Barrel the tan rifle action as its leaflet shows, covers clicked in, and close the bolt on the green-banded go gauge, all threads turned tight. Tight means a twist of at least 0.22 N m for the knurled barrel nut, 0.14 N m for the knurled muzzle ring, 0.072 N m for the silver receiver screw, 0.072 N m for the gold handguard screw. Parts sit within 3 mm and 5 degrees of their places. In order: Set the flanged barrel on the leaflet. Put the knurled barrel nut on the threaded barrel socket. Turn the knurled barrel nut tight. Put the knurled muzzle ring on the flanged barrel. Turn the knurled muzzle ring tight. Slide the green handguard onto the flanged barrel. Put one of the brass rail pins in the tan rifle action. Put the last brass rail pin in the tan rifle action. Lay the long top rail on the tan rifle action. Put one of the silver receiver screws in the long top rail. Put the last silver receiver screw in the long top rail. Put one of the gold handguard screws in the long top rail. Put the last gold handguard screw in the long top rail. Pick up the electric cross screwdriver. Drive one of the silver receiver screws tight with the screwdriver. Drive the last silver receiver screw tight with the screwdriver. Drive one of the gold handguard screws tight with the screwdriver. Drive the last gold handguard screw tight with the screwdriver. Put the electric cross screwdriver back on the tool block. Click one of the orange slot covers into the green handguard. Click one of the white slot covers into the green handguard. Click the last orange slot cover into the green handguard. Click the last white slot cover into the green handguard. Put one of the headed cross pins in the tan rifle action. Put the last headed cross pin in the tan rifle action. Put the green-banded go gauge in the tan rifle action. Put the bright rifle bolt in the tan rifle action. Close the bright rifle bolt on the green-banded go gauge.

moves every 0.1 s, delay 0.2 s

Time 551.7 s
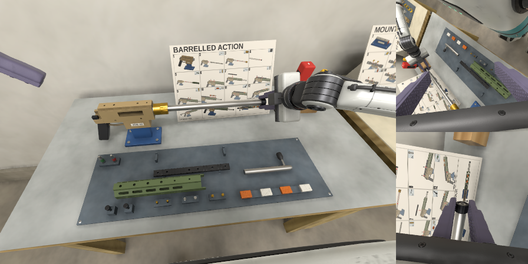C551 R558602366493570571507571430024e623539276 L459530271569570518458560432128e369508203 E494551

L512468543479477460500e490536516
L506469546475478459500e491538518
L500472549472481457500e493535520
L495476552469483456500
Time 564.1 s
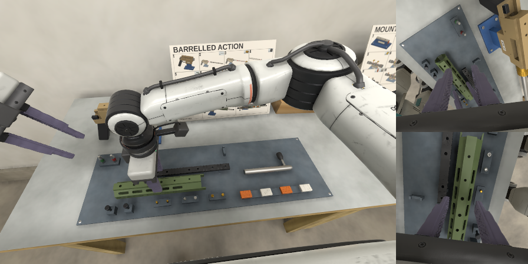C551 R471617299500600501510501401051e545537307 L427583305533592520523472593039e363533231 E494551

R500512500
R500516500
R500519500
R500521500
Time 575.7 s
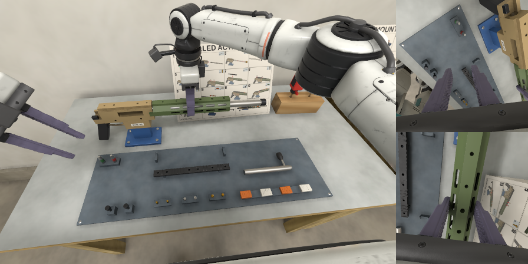C551 R493602357500600501491499600046e550532308 L427583306533592520523472593039e363533231 E494551

hold
hold
L505504497500504502481
L512509494500510504500
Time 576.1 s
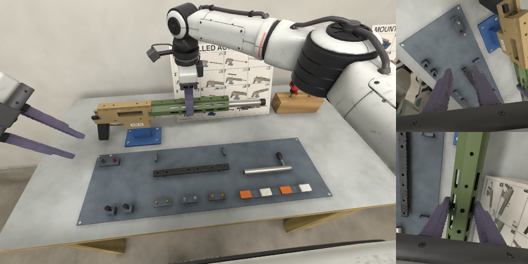C551 R492602358501600501490499600046e548532307 L427583306533592520523472593039e363533231 E494551

L521517490500517506500
R494500499500500500520 L530523486500524508500
L538528482500531510500
L542532481501535512500
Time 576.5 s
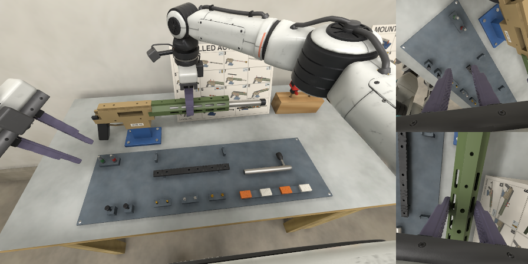C551 R493602358501600501490499600046e548532307 L432587303530594515538474588038e364534236 E494551

R494495499500500501500 L544534480501536513500e527505558
R501490500500500500500 L543534480500535512500e535506559
R506482499500497500500 L540533483500532511500
R509476498501492499500e512482499 L534534485501528510500
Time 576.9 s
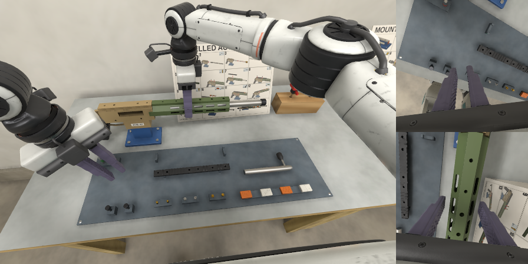C551 R491601357501600501490499599066e548531307 L451601295517599503581484557020e373536258 E494551

R513474495503485498500e520480500 L526531489501521507500
R517477492504478498500 L518527492500515504500
R521484491504472497500 L510521496500508502500
R523491490505468496500 L504514498501503501500
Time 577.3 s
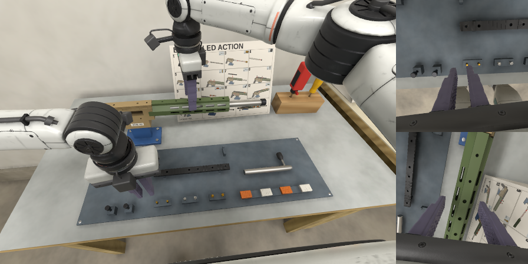C551 R495591356502600504477497597066e553525307 L466616288502600500598498518020e390541278 E494551

R523496489505466496500 L501506500
R523497488505466496500e537493494
R523498488505466496500 L500500500
R523499488505466496500 L500500500
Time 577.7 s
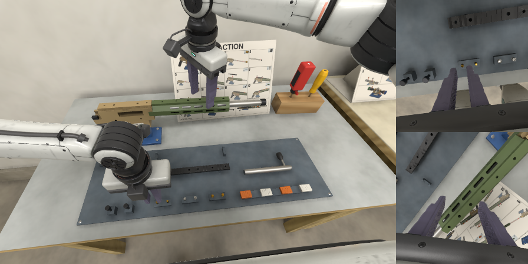C551 R505586352503599513435492575066e569521307 L469623287499600500599500510020e395545281 E494551

R522499487505466497500
R522499487505466496500
R522499488506466496500e535499485
R521499488506466496500
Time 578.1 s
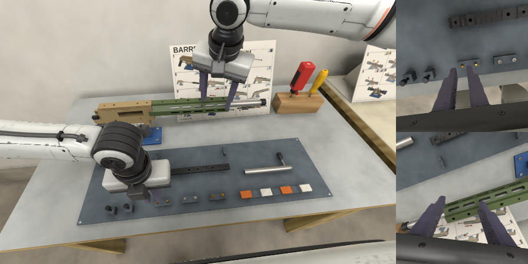C551 R515586346499597523405491531066e585520303 L469623287500600500599500510020e394545281 E494551

R521499487505466496500
R521499487505465496500
R522499487505465496500
R522499486505466496500
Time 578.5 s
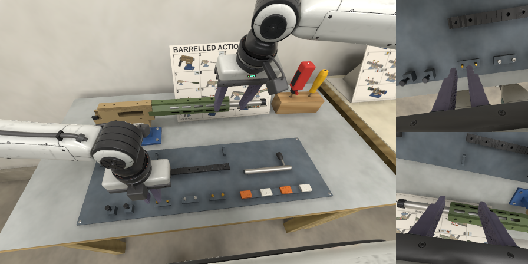C551 R524585341491595529402497479066e601521295 L469622287500600500599500510020e394545281 E494551

R521499486506466496500e530505473
R521500486506465496500
R521500485506465496500
R521499485505466496500
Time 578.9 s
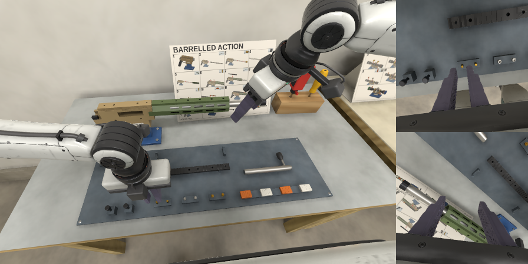C551 R535585334479593530432508427066e619526280 L469622287500600500599500510020e394545281 E494551

R522499485505466496500
R522499485506465496500
R522500485506465496500
R521500485506466496500
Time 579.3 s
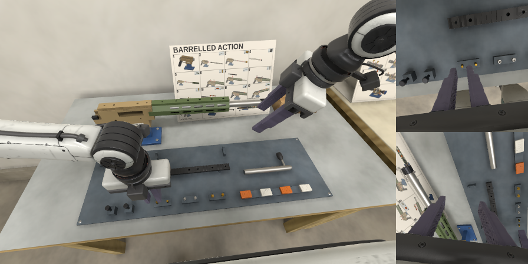C551 R543584328471592525471516406066e626529271 L469623287500600500599500510020e394545281 E494551

R519499487505469496500
R516499489504474497500
R512500492503482498500
R508500495502489498500
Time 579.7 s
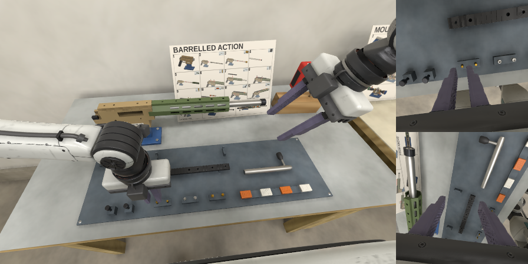C551 R552584321465592517522525406066e631532261 L468622287500600500599500510020e394545281 E494551

R504500497501494499500
hold
hold
hold
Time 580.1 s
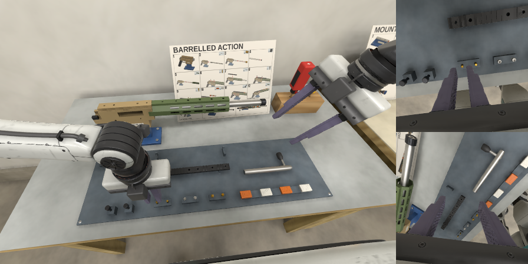C551 R556584319464592513541528413066e633532257 L469622287500600500599500510020e394545281 E494551

L500503500
L500507500499501500500
L500511500
L501514501
L501516500
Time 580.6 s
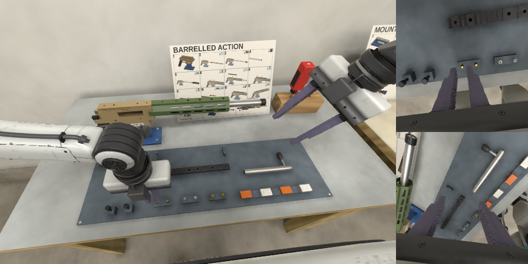C551 R556584319464593513541528413066e633532257 L468625287500600500600500510020e395546281 E494551

L500515500
L500511500
L500507500
hold
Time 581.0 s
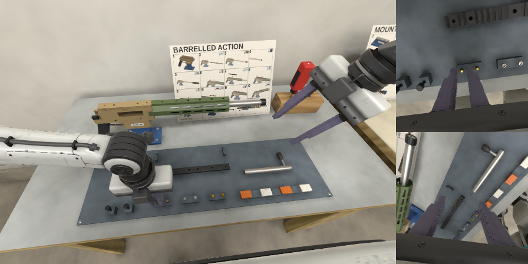C551 R556584319464593513541528413066e633532257 L469630287500600499600500510020e395549281 E494551

hold
L500500500500500499481
hold
L500500500500500500500
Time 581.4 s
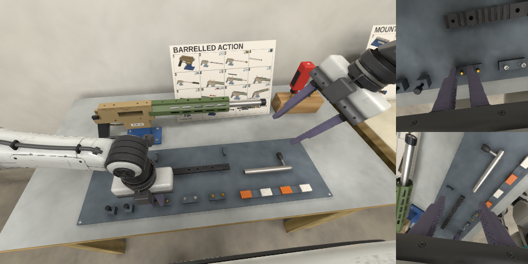C551 R556584319464592513541528413066e633532257 L469632287500600499600500510020e395550281 E494551

hold
L500501500
hold
hold
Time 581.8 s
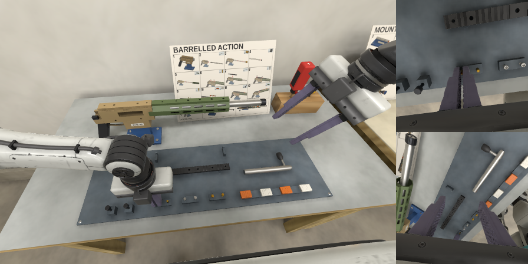C551 R556584319464592513541528413066e633532257 L469632287500600499600500510005e395550281 E494551

hold
L500498500
L500493500
L499484502
L497476505
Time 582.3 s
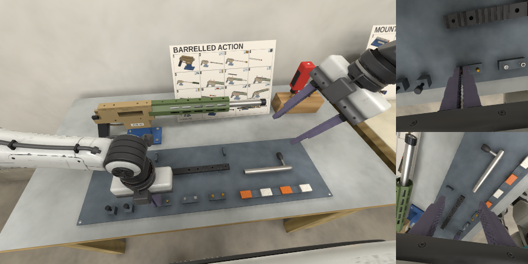C551 R556584319464593513541528413066e633532257 L469632287500600499600500510005e395550281 E494551

L493469512
L487465521
L481464531
L476466539
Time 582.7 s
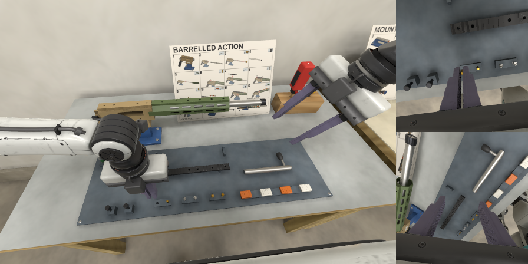C551 R556584319464592513541528413066e633532257 L466620291500600500600500509005e393545280 E494551

L472467545e491480494
Re500499500 L471468548e495481495
L471469549
L470469548
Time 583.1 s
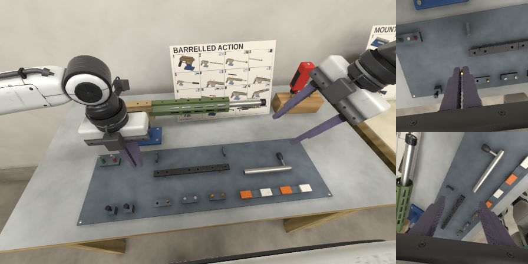C551 R556584319464592513541528413066e633532257 L455605309501600499600499510005e388536277 E494551

L470469548
L471470548
L474476546
L477483543e517490512
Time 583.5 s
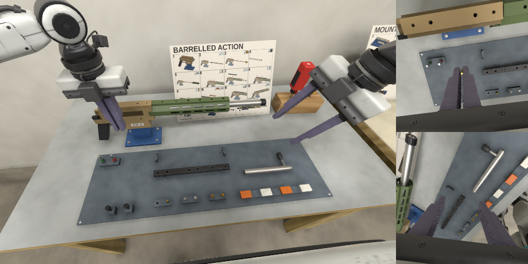C551 R556584319464592513541528413066e633532257 L442591330501600498600499510005e389530277 E494551

L481494535e516493511
L487502527
L493507517
L497508509
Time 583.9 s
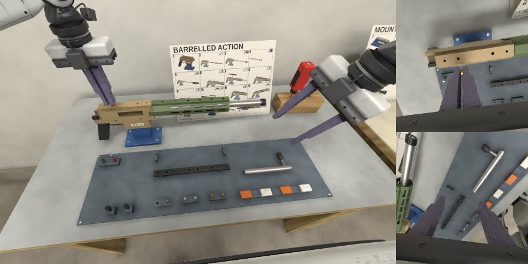C551 R556584319464593513541528413066e633532257 L433585349501600499600499510005e397526283 E494551

L499505504501500501500
hold
L501500500
hold
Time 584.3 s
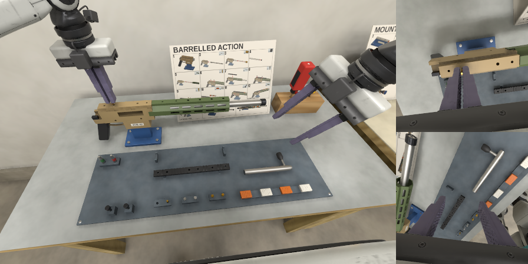C551 R556584319464593513541528413066e633532257 L432587351500600500600500509005e399527284 E494551

hold
L500502500
L500504500
L500507500500499500500
L501508500
